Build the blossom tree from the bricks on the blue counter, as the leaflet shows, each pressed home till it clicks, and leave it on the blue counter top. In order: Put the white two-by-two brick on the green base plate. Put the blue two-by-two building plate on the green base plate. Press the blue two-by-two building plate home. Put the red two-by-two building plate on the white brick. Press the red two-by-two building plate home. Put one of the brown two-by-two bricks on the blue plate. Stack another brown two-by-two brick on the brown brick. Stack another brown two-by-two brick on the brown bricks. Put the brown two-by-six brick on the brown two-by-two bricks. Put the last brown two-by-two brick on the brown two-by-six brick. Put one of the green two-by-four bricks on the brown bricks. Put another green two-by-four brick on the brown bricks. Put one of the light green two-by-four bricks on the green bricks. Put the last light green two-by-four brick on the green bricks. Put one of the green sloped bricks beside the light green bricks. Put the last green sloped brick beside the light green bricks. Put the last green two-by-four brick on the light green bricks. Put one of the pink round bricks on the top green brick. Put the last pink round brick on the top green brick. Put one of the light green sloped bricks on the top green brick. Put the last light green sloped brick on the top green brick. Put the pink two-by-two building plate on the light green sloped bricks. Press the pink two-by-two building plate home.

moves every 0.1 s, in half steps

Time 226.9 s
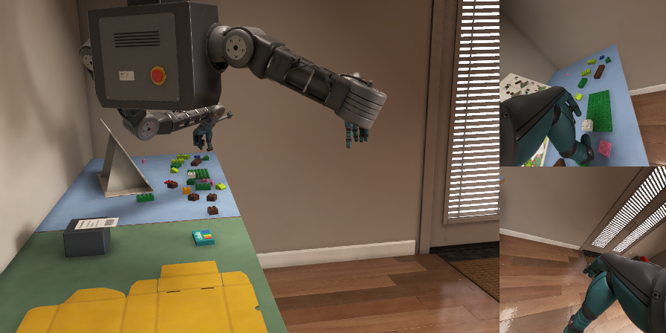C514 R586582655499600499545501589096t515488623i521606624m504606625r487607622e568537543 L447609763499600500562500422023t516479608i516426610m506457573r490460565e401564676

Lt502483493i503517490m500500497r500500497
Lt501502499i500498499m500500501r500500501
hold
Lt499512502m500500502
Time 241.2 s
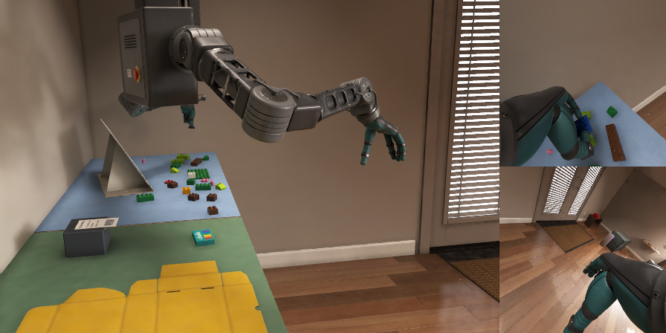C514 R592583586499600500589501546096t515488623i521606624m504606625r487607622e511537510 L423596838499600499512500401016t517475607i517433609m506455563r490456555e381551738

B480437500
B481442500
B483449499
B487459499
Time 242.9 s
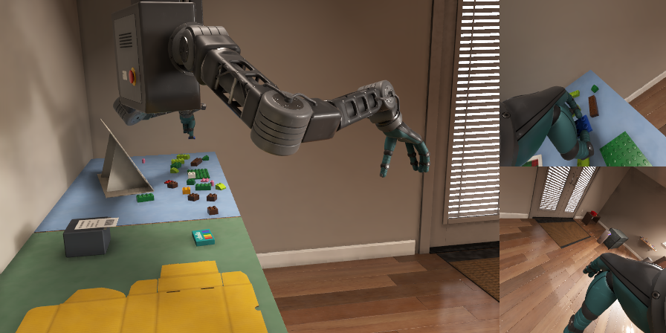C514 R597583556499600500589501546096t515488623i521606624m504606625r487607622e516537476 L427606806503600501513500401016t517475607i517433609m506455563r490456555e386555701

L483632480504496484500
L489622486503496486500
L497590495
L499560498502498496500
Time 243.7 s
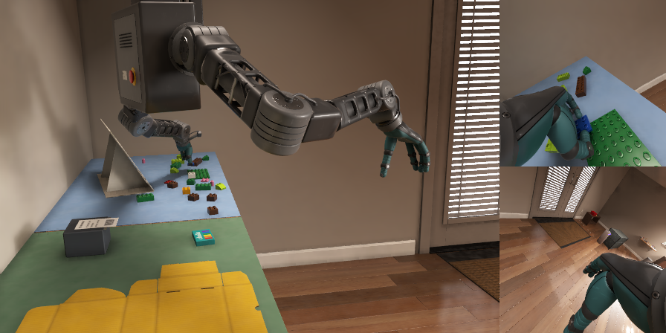C514 R597583556499600500589501546096t515488623i521606624m504606625r487607622e516537476 L425634803513599503516501401016t517475607i517433609m506455563r490456555e392563695

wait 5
L499500503
hold
hold
hold
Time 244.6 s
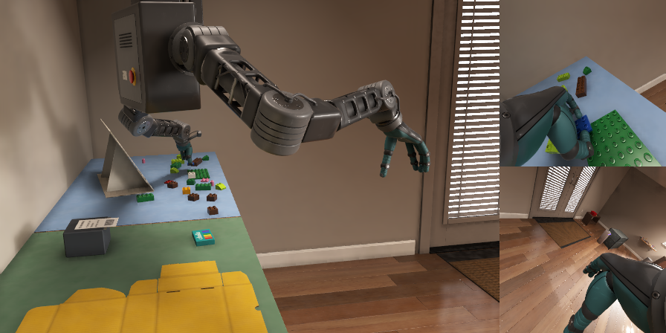C514 R597583556499600500589501546096t515488623i521606624m504606625r487607622e516537476 L425634804513599503516501401016t517475607i517433609m506455563r490456555e392563695

L498508497500500507500
L500516496499500514500
L500522496
L500524500
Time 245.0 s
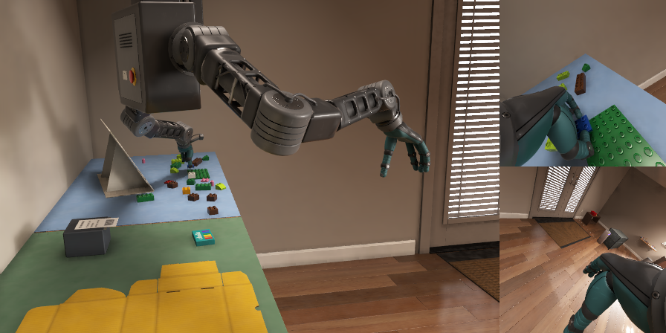C514 R597583556499600500589501546096t515488623i521606624m504606625r487607622e516537476 L424637803507600503516502401016t517475607i517433609m506455563r490456555e394563695

L497520502
L498514504
L497510502
L498510501
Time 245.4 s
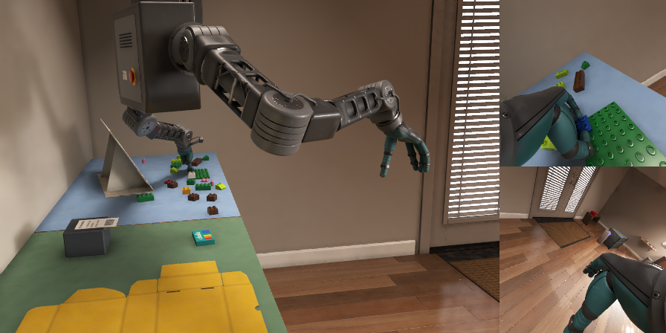C514 R597583556499600500589501546096t515488623i521606624m504606625r487607622e516537476 L424640803507600503516502401016t517475607i517433609m506455563r490456555e395563696

hold
L500504500
Lt499491496i503512494
hold
hold
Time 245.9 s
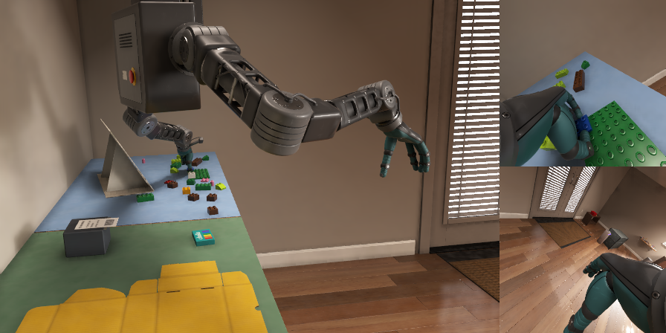C514 R597583556499600500589501546096t515488623i521606624m504606625r487607622e516537476 L423640803507600503516502401016t517475607i518433609m506455563r490456555e396564696

hold
hold
hold
L501502497498496501500
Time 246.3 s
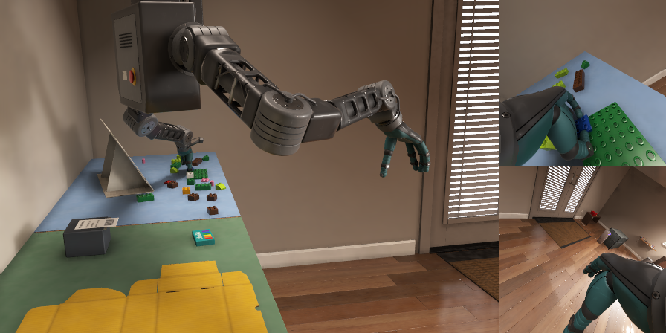C514 R597583556499600500589501546096t515488623i521606624m504606625r487607622e516537476 L423640803507600503516502401016t517475607i519433609m506455563r490456555e396564696

L502504496498492501500
hold
L502504496
hold
hold
L501504497
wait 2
Lt502491497i501512494
hold
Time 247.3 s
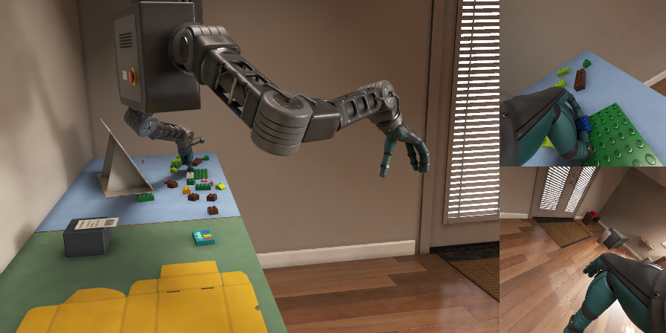C514 R597583556499600500589501546096t515488623i521606624m504606625r487607622e516537476 L424640803506600503519502402016t516475607i519433609m506455563r490456555e397564696

hold
Lt501495498i500506497
Lt500500499i501500500
Lt500502500i500498500
Lt499505501i500496500
Lt499508501i499492500m500501503r500501503
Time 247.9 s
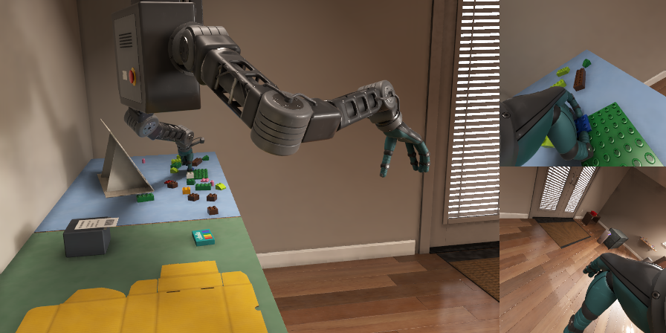C514 R597583556499600500589501546096t515488623i521606624m504606625r487607622e516537476 L424641803506600503519501402019t516477607i519431608m506455563r490456555e397564696

Lt500505500i498492499m500501507r500501505
Li498496499m500502507r500501505
Li499500499m500500506r500501505
L500496500t501500499m500500504r500501505
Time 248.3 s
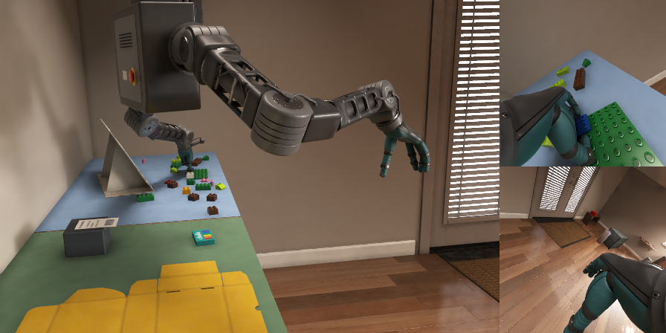C514 R597583556499600500589501546096t515488623i521606624m504606625r487607622e516537476 L424641803506600502519501402026t516482607i517424607m506457571r490458561e397564696

L500488500i500501500m500500503r500501504
L497482507m500500502r500501503
L493484519t500499500
L492490529
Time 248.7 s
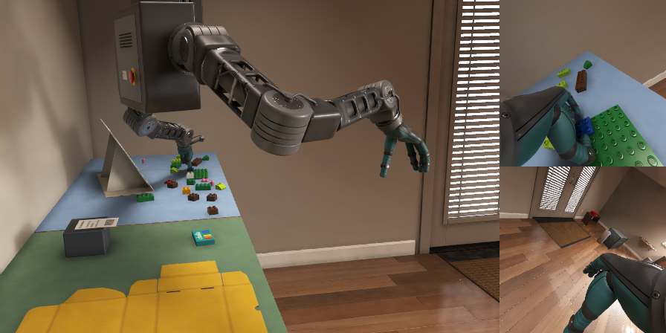C514 R597583556499600500589501546096t515488623i521606624m504606625r487607622e516537476 L423638804506600503519501402026t516481606i517425607m506457574r490459566e396563697

L491498531
L493504523
L496510509
L497512499
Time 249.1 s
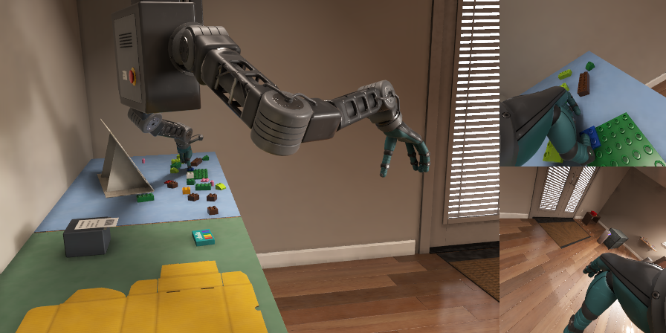C514 R597583556499600500589501546096t515488623i521606624m504606625r487607622e516537476 L422638809506600502519501402025t516481606i517425607m506456574r490460566e399561701

L499516494
L498520489
L500522488t501501501
L498528485
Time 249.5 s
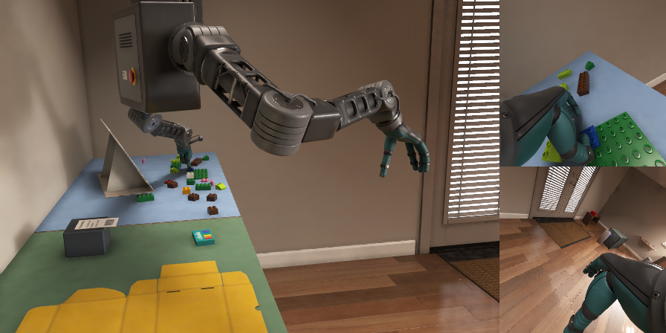C514 R597583557499600500589501546096t515488623i521606624m504606625r487607622e516537476 L422639809506600503519501402024t516480606i517425607m506456574r490460566e399561701

L498532485
L497532483
hold
Lt501502502
hold
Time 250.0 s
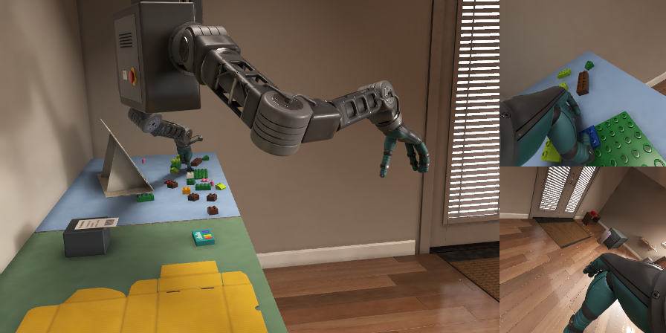C514 R597583557499600500589501546096t515488623i521606624m504606625r487607622e516537476 L422639809507600502519501402024t517479605i517425607m506456574r490460566e400561701

Lt501503502
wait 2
L497520490t501503503
L497508495
L497500499t500504503
L498490501t499505502i499499500e488496500
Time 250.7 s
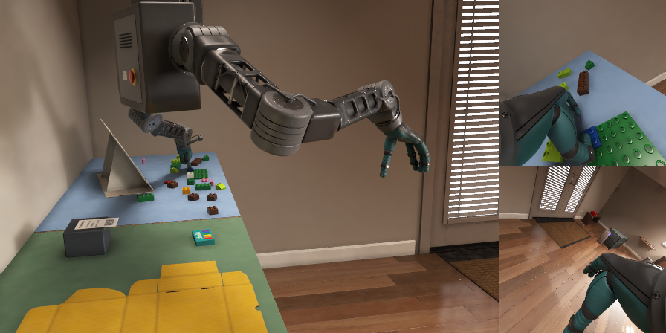C514 R597583556499600500589501546096t515488623i521606624m504606625r487607622e516537476 L421639809506600502519500402025t518481607i517425607m506456574r490460566e400561701

L500466500503498501500e475494497
L498442492503494501500t499501500
L486438454501480502500t499498499
L475450410498462504500t500497498
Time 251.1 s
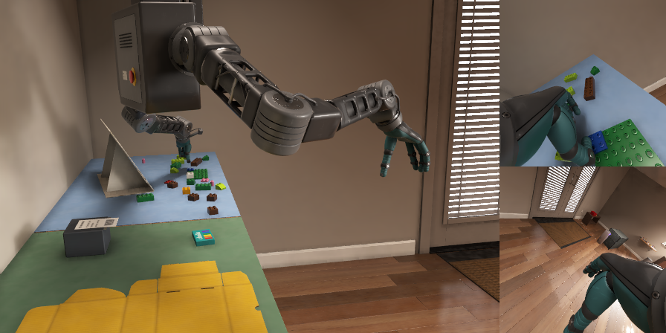C514 R597583557499600500589501546096t515488623i521606624m504606625r487607622e516537476 L421629806505600503525502403029t516484608i516424607m506456574r490460566e392561697

L464470375498446504500
L459484363498436504500
L458496357496432505500
L458504357494430506500
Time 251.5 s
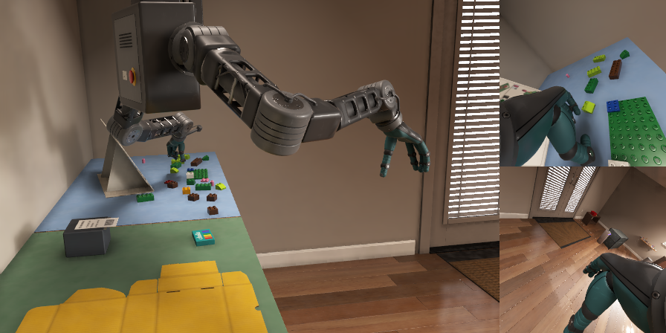C514 R597583556499600500589501546096t515488623i521606624m504606625r487607622e516537476 L413625780502600503561502421026t517482606i516424607m506456574r490460566e385570677

L461518367496436505500
L466534383495446503500e507524423
L476544418495464503500
L488546461497482502500
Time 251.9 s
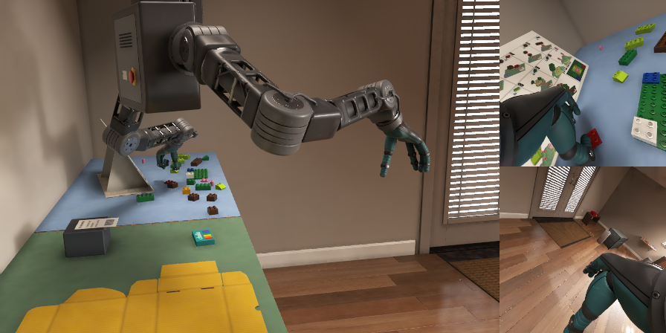C514 R597583556499600500589501546096t515488623i521606624m504606625r487607622e516537476 L406630757499600501585502448026t517482606i516424607m506456574r490460566e386575662

L499534491498494501500
hold
hold
L500500500
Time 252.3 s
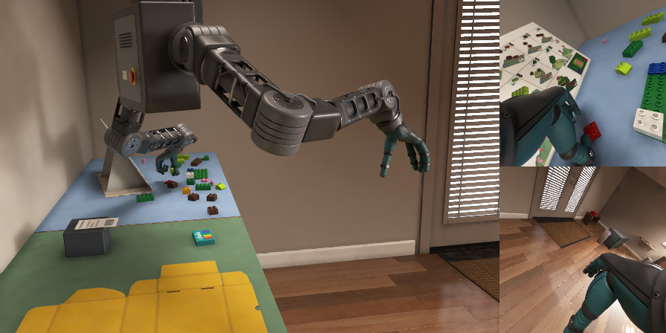C514 R597583556499600500589501546096t515488623i521606624m504606625r487607622e516537476 L406634756498600501587502450026t517482606i516424607m506456574r490460566e388576661

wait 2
L502510499
L503522501
L503532501498498501500
L503532501
